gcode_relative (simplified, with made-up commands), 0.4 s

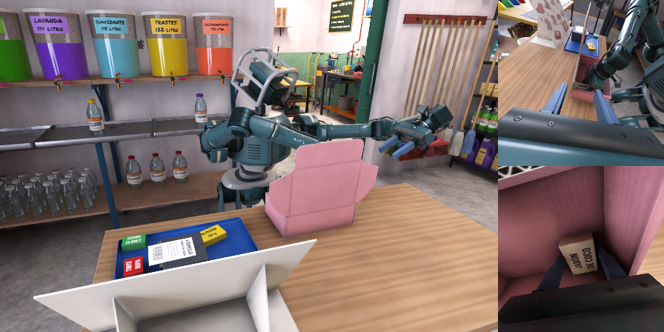R 472 105 881, 34 2 -94, -3 100 1, 63. L 505 272 1096, 3 -87 -49, -100 -3 -1, 50. Base. Camera 1210 -424 1429, -87 27 -40, 30 95 0

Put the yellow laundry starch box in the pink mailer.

T1 G91 G1 X-10.9 Y-15.1 Z77.6 A-0.3 B-0.3 C-2.8 S69.4
